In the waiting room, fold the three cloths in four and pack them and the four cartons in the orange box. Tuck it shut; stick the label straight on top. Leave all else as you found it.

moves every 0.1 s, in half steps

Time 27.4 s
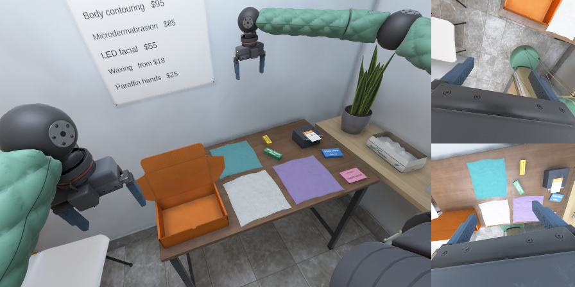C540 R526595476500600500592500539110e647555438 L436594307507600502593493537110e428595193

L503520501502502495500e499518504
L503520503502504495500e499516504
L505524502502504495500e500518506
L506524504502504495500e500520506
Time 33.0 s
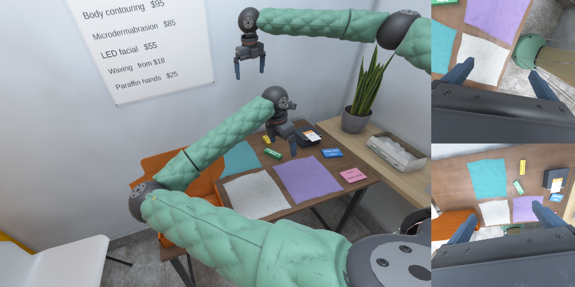C540 R527596476500600500592500539110e647554438 L550641400520598496542488410110e441618331

L524502509503512509500e512466536
L522502507503510509500e512464534
L519502506503510509500e513468531
L517500505503508509500e512472528
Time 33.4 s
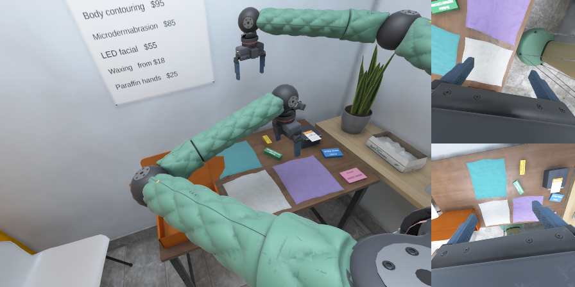C540 R527596476500600500592500539110e647554438 L554642402513599497536493407110e443610338

L514500504503508509500e510476524
L513502502503508508500e512476523
L511502502503508508500e512476521
L510502503503506508500e511478519
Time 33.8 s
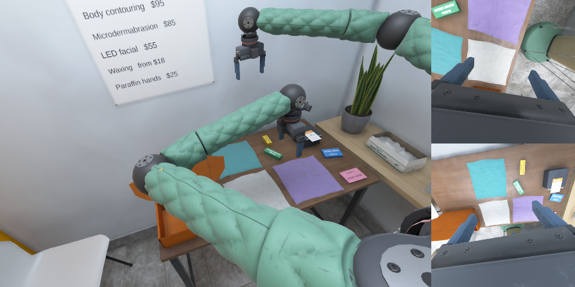C540 R527595476500600500592500539110e647554438 L557643403507600499531497405110e445604343

L510500503502504506500e510480518
L507500502502504506500e507482514
L505500502502504506500e506486513
L504500501501504504500e508492510
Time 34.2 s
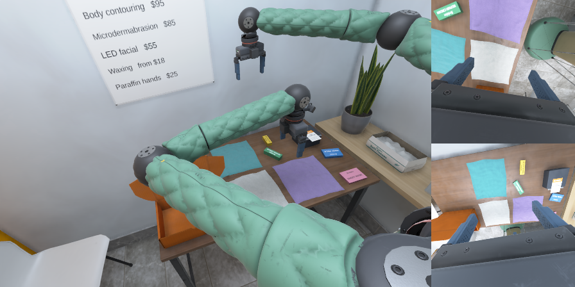C540 R527596476500600500592500539110e647554438 L558643404502600500528499404110e446599346

L504500501499502504500e505494509
Le505496507
L504498499501502502500
hold
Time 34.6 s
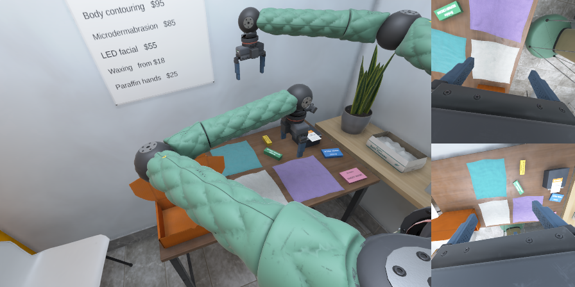C540 R527596476500600500592500539110e647554438 L558644405500600500526500404110e447597347

hold
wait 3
L503496497
L502494495
hold
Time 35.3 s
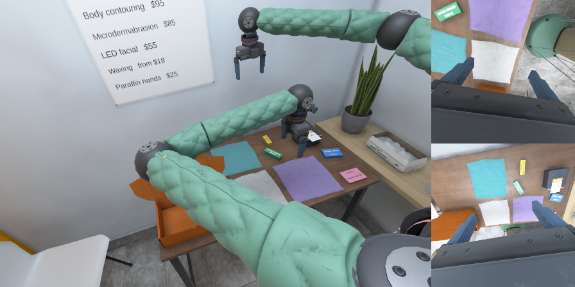C540 R527596476500600500592500539110e647554438 L559644404500600500526500403110e447597348

hold
hold
L502502506501500496495
L504504511503500490485
L507508519505500483500
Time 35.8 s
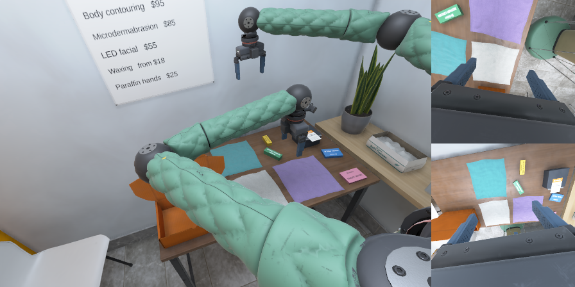C540 R527596476500600500592500539110e647554438 L559644406503600500526500403095e447599347

L507512527507500478487
L509516531509500476500
L509516533508500474488
L510514535509500471500
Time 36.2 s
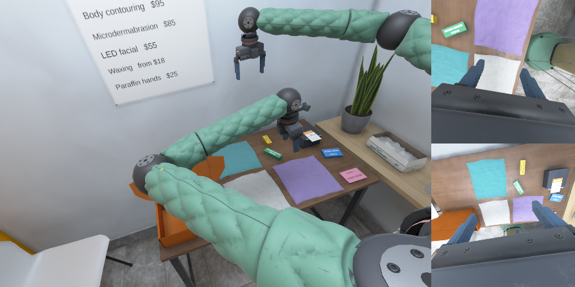C540 R527596476500600500592500539110e647554438 L560647412520598505526500403070e445606342

L510514535509500471487
L511514532509500471500
L510516535509498471490
L509514533508498474500
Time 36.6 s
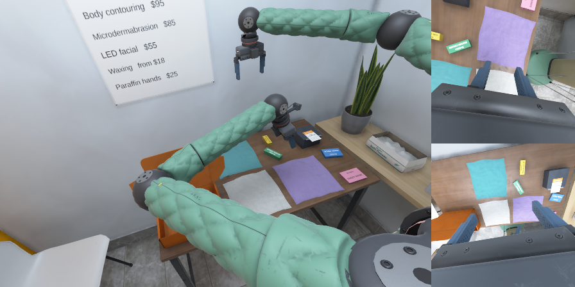C540 R527596476500600500592500539110e647554438 L562651420539591511526500403047e443615336

L508512529507500477495e502538482
L508508523506500481500
L507504514506500485500
L505502507
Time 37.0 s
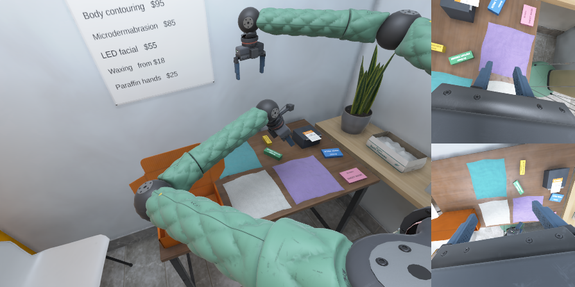C540 R527596476500600500592500539110e647554438 L564654425552584514526500403042e443622332

hold
hold
hold
hold
R518504496500496500500 L502498499501500502500
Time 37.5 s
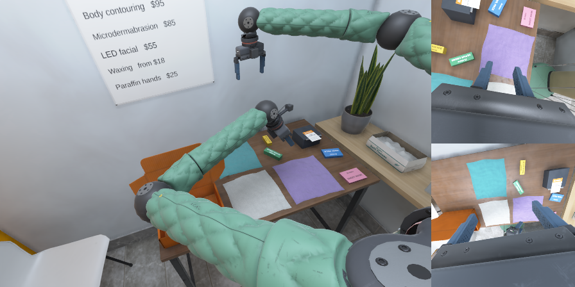C540 R527596476500600500592500539110e647554438 L563654425552584514526500403042e443622332

R539510495500490500492 L503498501499500504500
R564520495500482500500 L503500503498500507500
R580528491500478500486 L505502507496500508497
R592538491500474500500e575530504 L505506507497502510500
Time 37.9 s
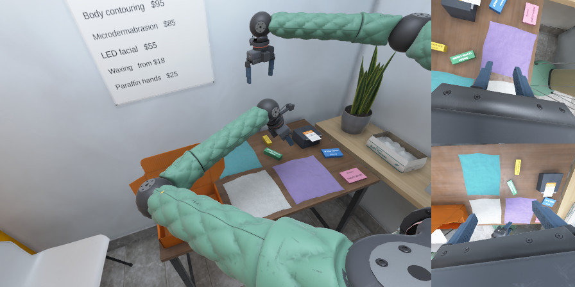C540 R540601475500600500586500551110e659558438 L563654426549586513526500403040e444621334

R594542491500472500480 L502508506498502511500
R593548489500470500500 L498512507498500511500
R591550488498470501474 L496514508498500511500
R586554487498470501500 L498516507498500511500
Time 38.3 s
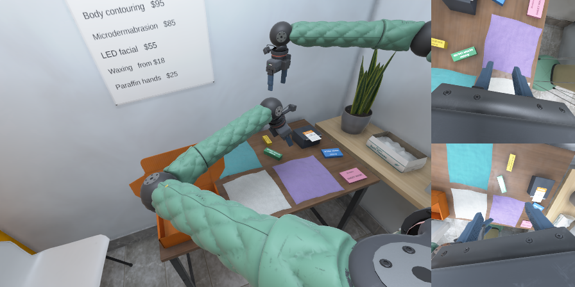C540 R559612473500600500573500568084e679564438 L563657428542590511525501403039e446619338

R582554486500472500494e569536491 L498518507498500511500
R580560485500470500500e560530490 L496520508495500510497
R575560485500470500494 L496520508495500510500
R569564485499470498500 L496524506498500511500
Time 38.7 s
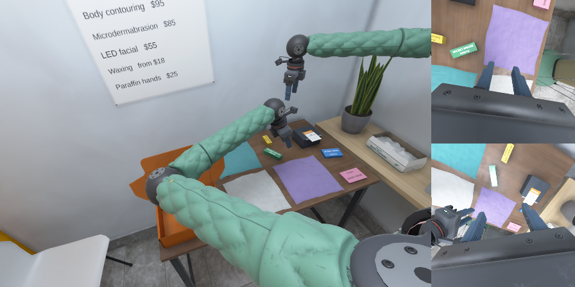C540 R575625470499600500557500582072e696570434 L563662430535593508525499403036e449618342

R564562484499472498494 L494522508498500511500
R562564483500472500500 L494524508498502511500
R555566481500472500494 L496524508498502511500
R552566480500470500500e533532486 L496526508498500511497
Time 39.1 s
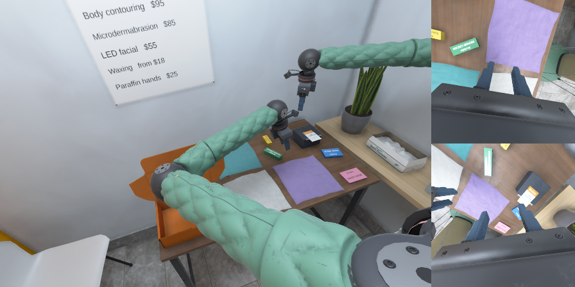C540 R588639467500600500539500592060e708577430 L562668433527596507524500403036e452618345

R548572479500470500495e533528486 L493526509497500510497
R545572478500470500500 L492528507498500511500
R542580479500472500495 L494536506498500511500e521508523
R538574481500472500500 L493530511498500511500
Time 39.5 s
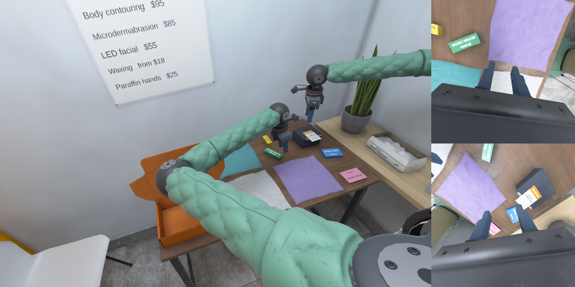C540 R597655463499600500519500598050e717582426 L561674435519598505524500403033e455618349

R539586478500472500495 L493540509496500512500
R537588479500472500500 L494546508496500514500
R535590479502472499495 L494546508498500513500
R531594479502472499500e504532494 L493550509498500511500
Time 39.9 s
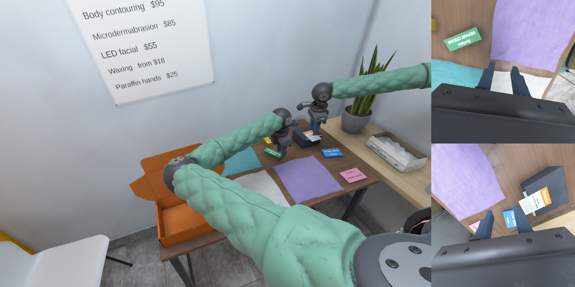C540 R605674459500600500498500600040e722590422 L560685438510599502525500403033e459619352

R528598478500472500496 L491554510498500511500
R521592480500474500500 L493552509498500511500
R519586483500476500500 L493548509498500511500
R514570485500480500500 L494538506499500509500
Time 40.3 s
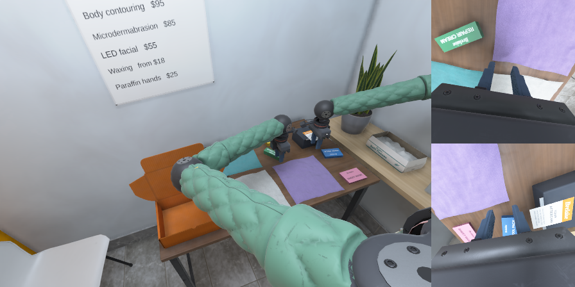C540 R610694456500600500480500598036e724596421 L558696440502600500525500403033e464622355

R508546487500488500500 L497524503500500506500
R501522491502494499500 L498510501
R500506494502498499497
R499496496500500500497 L497498497500500500500
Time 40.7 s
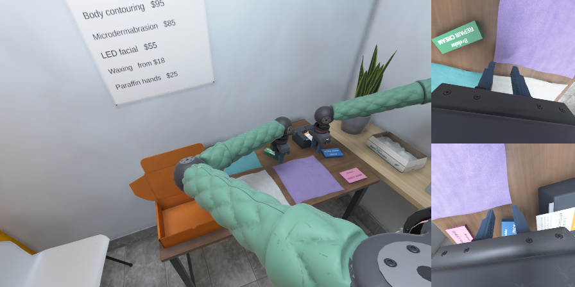C540 R610699455500600500476500597033e724599420 L558698441500600500524500403033e466623356

R499496498500500500500 Le511500509
hold
R499496498
hold
hold
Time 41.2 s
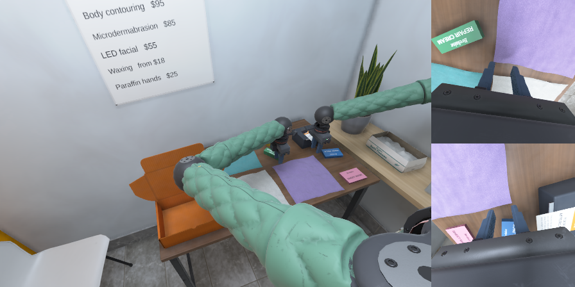C540 R611699455500600500475500597033e724599420 L558699441500600500524500403033e466622356

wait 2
R499494496
R498492494 L497496497
hold
R499496496
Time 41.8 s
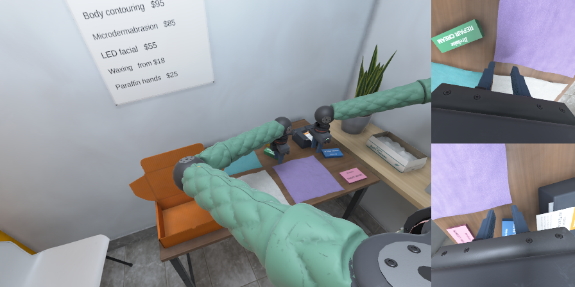C540 R610698454500600500476500597033e724599420 L558698441500600500524500403033e466622356

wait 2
L501496497
R504496499 L504496499 B500502500
R509496501 L509496501 B501505500
R513496502 L513498502 B501507500
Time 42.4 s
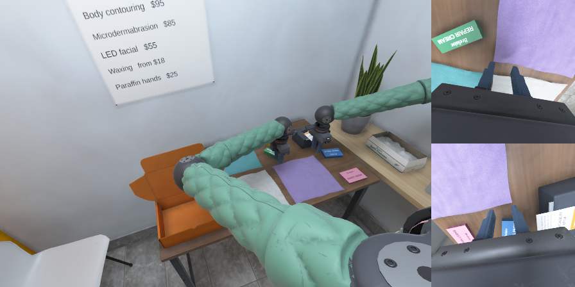C540 R611698455500600500475500597033e724599419 L558698441500600500525500403033e465622356

R515496501 L518498502 B501510500
R522498503 L522498503 B502512500
R527496503e507498495 L527496503 B502514500
R528496507e511496494 L527496505 B502514500
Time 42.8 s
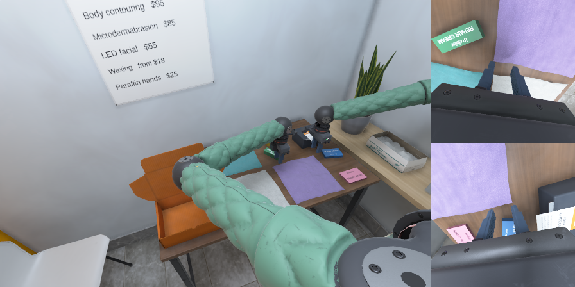C540 R610698454500600500476500597033e723598416 L558698441500600500524500403033e464623357

R530496507e511498494 L530496507 B502515500
R531498504e511500494 L532496506 B502516500
R529498505 L529498505 B502516500
R525496504 L525496504 B502514500
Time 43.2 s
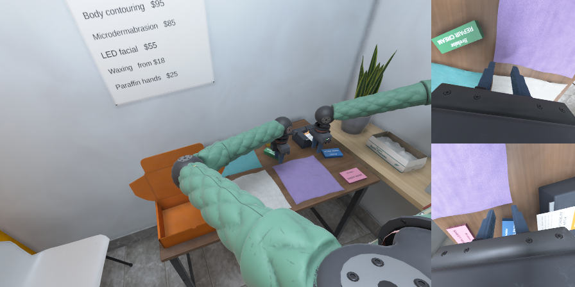C540 R611698454500600500476500597033e721596412 L558698441500600500525500403033e463624359

R523496505 L525498504 B502513500
R523498505 L522498503 B502511500
R518498502 L516498503 B501509500
R513496500 L511496502 B501507500
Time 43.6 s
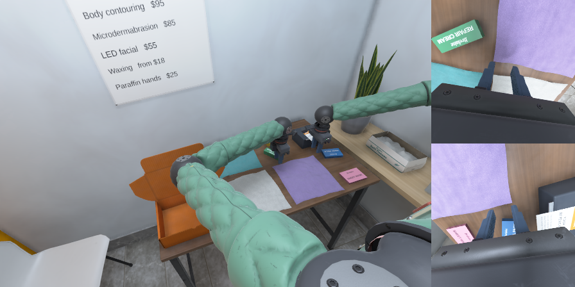C540 R610698455500600500476500597033e719596409 L558699441500600500524500403033e462624360

R506496498
L501496497
hold
hold
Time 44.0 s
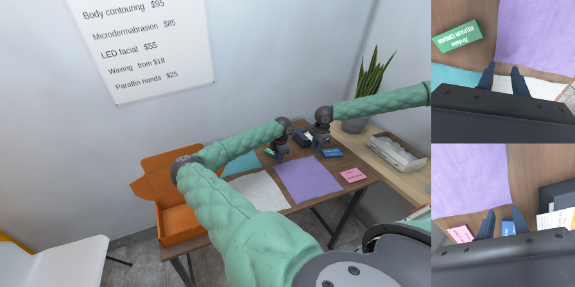C540 R610698454500600500476500597033e719596408 L558698441500600500524500403033e462624360

hold
L499496496
hold
hold
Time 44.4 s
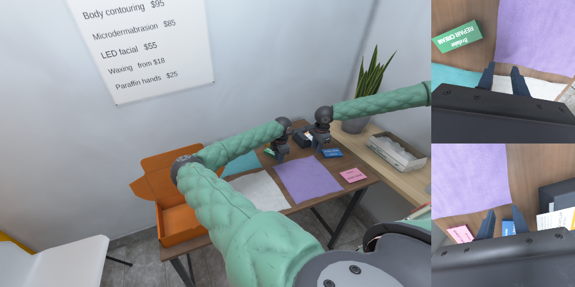C540 R610698454500600500476500597033e719596409 L558698441500600500524500403033e462624360

hold
R499504498 L499504498
R499512498 L499512496
R497522497 L499522496
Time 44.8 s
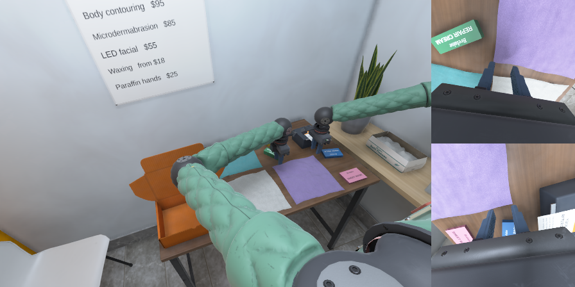C540 R610700454500600500476500597033e719596409 L558700441500600500524500403033e462625360

R497528497 L499530496
R497536497 L497536497
R497538497 L497538497
R497536497 L497536497
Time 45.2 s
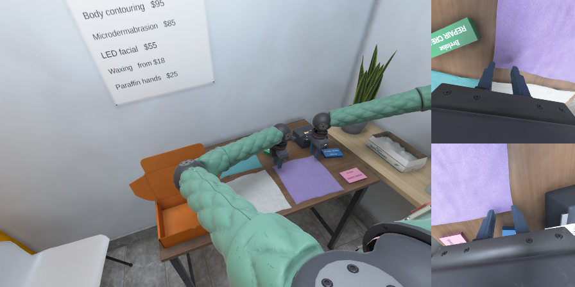C540 R610708454500600500476500597033e716600409 L558708441500600500524500403033e463629359

R497532499 L499534496
R497526499 L497524499
R499518496 L499516498
L499508496
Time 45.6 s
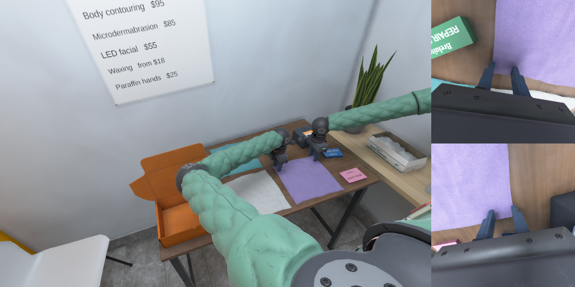C540 R610714454500600500475500597033e715603410 L558714441500600500524500403033e465632358

R499498498
hold
L499496498
R499498498
R499500498 L499498498
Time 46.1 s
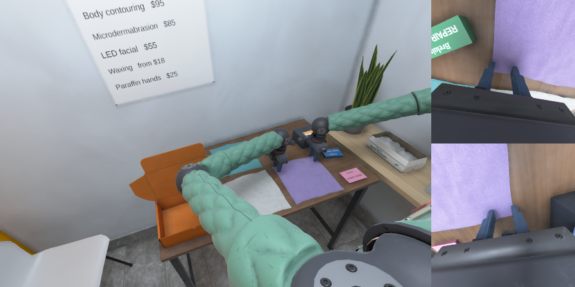C540 R610714454500600500476500597033e715603410 L558714440500600500524500403033e465632358

R499502498 L499502498
R499502496 L499504498
R499502496 L499504496
R499502496 L499502496
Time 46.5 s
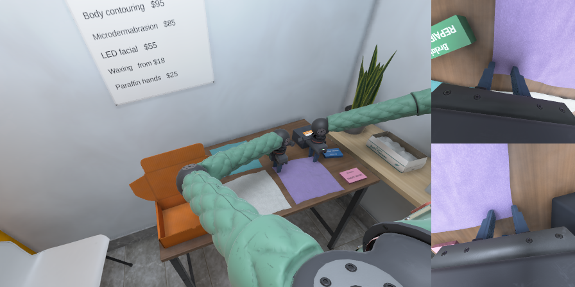C540 R609715454500600500476500597033e714603410 L557715440500600500524500403033e465633358

R499502498 L499502496
R499502498 L499504498
R499502498
R501504497
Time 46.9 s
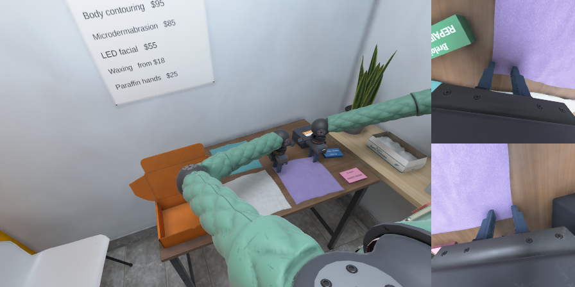C540 R609716454500600500476500597033e714604410 L558715440500600500524500403033e465633358

hold
hold
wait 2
R499504498500500500493 L499502498500500500493
R499502498
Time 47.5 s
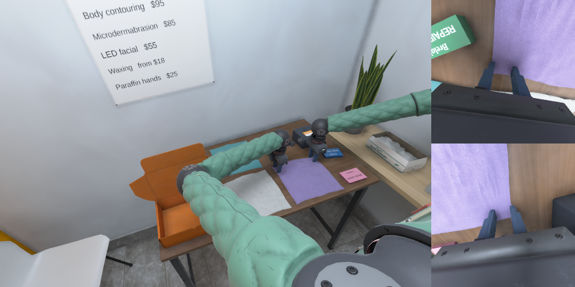C540 R609716455500600500476500597027e714604410 L558715441500600500524500403033e465633358

hold
R501502496
hold
hold
R501502496500500500496 L499502496500500500496
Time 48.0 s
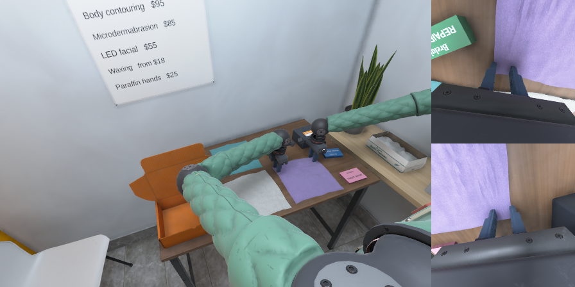C540 R609716455500600500476500597026e714604410 L558715441500600500524500403023e465633358

hold
R501500496500500500496
R501502496
R501502496502500499494 L499502496500500500493
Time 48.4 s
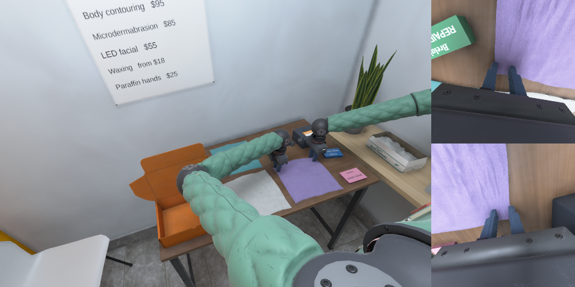C540 R609716455500600500476500597017e714604410 L558715441500600500524500403017e465633358

hold
hold
hold
R501502497500500500495 L499502496500500500495
hold
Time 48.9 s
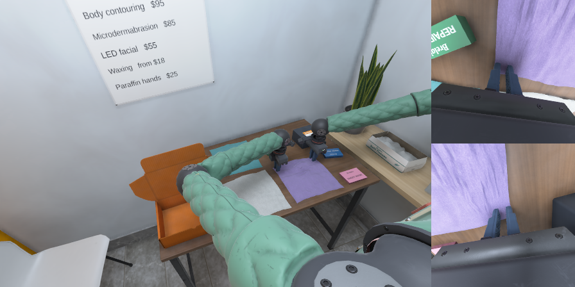C540 R609716454500600500476500597013e714604410 L558715441500600500524500403013e465633358

hold
L499504498
R501502497499500498495 L499504498500500500495
L499502496
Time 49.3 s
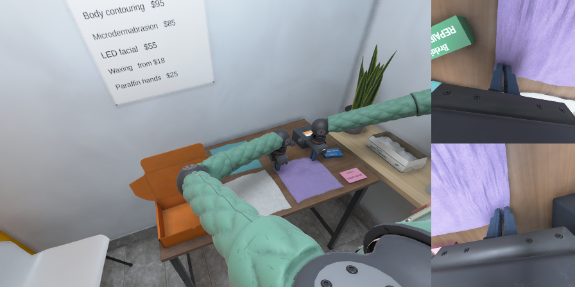C540 R609716454500600500476500597007e714604410 L558715441500600500524500403006e465633358

L499502496500500500503
hold
L499504496500500500495
hold
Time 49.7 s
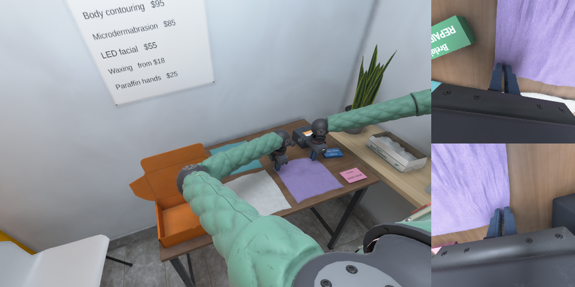C540 R609716454500600500476500597007e714604410 L558715441500600500524500403006e465633358

L499502496
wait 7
L499504498
hold
hold
R499504498 L499502496
hold
hold
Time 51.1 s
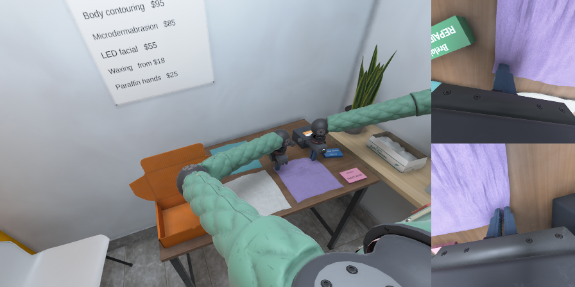C540 R609716455500600500476500597007e714604410 L558715440500600500524500403000e465633358

R501502496500500500495
hold
L499504496
hold
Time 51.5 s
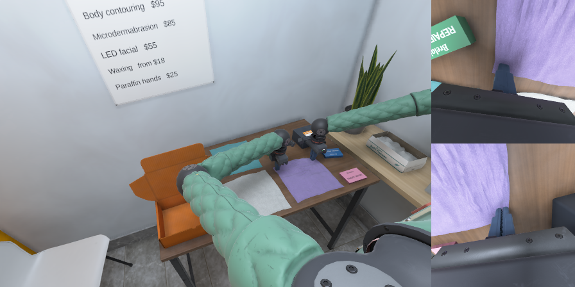C540 R609716455500600500476500597002e714604410 L558715440500600500524500403000e465633358

L497502497
hold
hold
hold
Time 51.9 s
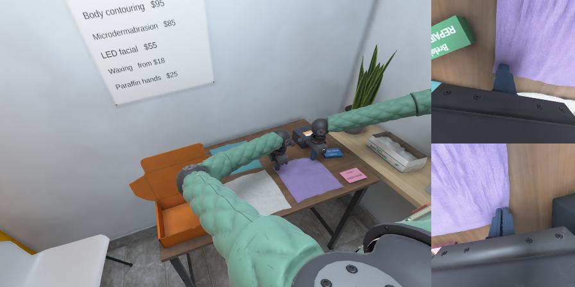C540 R609716455500600500476500597002e714604410 L558715441500600500524500403000e465633358

hold
hold
L499504496
hold
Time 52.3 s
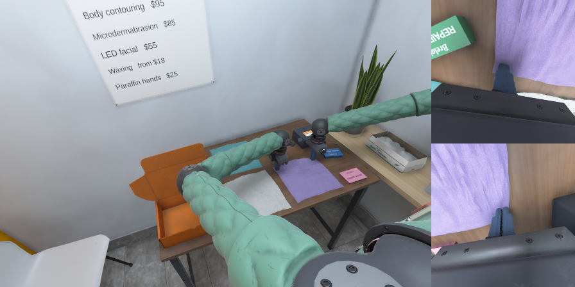C540 R609716455500600500476500597002e714604410 L558715440500600500524500403000e465633358

hold
R501504497 L499502496
hold
R501502496
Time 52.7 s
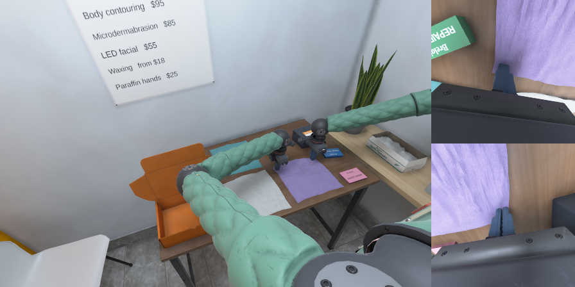C540 R609716455500600500476500597002e714604410 L558715440500600500524500403000e465633358

hold
L497504497
hold
L499502496
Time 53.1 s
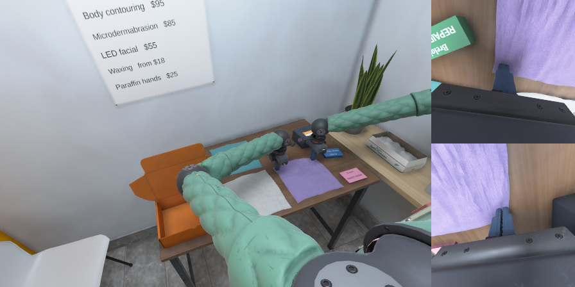C540 R609716455500600500476500597002e714604410 L558715440500600500524500403000e465633358

hold
hold
hold
hold
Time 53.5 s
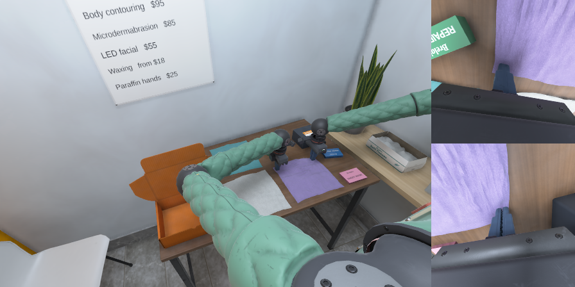C540 R609716455500600500476500597002e714604410 L558715440500600500524500403000e465633358

hold
hold
R501504497
hold
